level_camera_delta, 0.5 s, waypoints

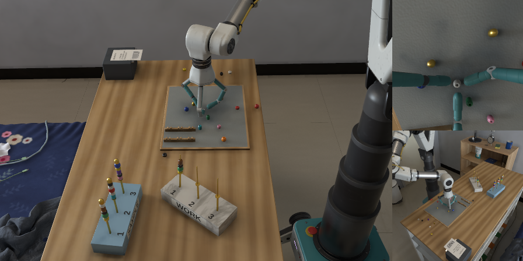R -6 930 1135, 1 100 0, 77 0 -64, 23, tips 0 -18 168, 16 9 167, -16 9 167. Base. Camera 1729, -2 66 75, 100 4 0

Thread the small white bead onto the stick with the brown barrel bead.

R499509500500500500495t500505499i497499500m503498500 B500500500
